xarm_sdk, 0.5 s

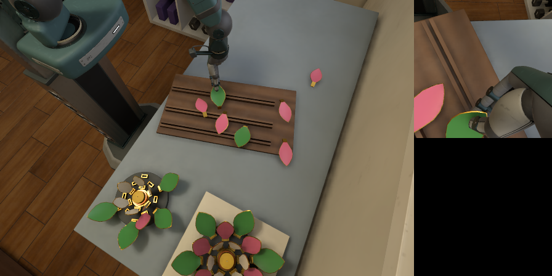R 486 161 64, 36 -48 -80, -47 64 -60, 1, tips 15 37 124, 21 52 126, 4 53 125. Base. Camera 701 -266 710, -21 32 -92, 89 46 -4
arm.set_servo_cartesian([486.3, 161.3, 64.1, -143.0, 0.1, -143.5])
arm.set_gripper_position(6)
arm.move_thumb(15.1, 36.8, 124.0)
arm.move_index(21.4, 51.7, 125.7)
arm.move_middle(3.8, 53.1, 125.0)
base.move(0.0, 0.0, 0.0)

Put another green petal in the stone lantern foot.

arm.set_servo_cartesian([486.3, 161.6, 94.2, -143.0, 0.1, -143.5])
arm.move_thumb(15.9, 43.8, 121.8)
arm.move_index(21.0, 46.4, 123.7)
arm.move_middle(3.8, 50.2, 124.3)
